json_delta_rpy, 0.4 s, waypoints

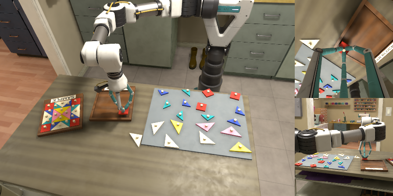R 605 -416 54, 0 0 -100, -97 -24 0, 7, tips 0 -9 199, 9 5 199, -8 5 199. Base. Camera 1143 -126 758, -65 -21 -73, -23 97 -7

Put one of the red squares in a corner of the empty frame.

{"arm": {"position": {"x": 1.4, "y": 0.9, "z": -11.8}, "rotation": {"roll": -0.1, "pitch": 0.0, "yaw": 0.1}, "grip": 0.00, "thumb": {"thumb_x": 0.0, "thumb_y": 6.7, "thumb_z": -1.7}, "index": {"index_x": -9.3, "index_y": -5.8, "index_z": -3.4}, "middle": {"middle_x": 8.6, "middle_y": -4.8, "middle_z": -3.0}}, "base": {"forward": 0.0, "left": 0.3, "turn_left": 0.0}}
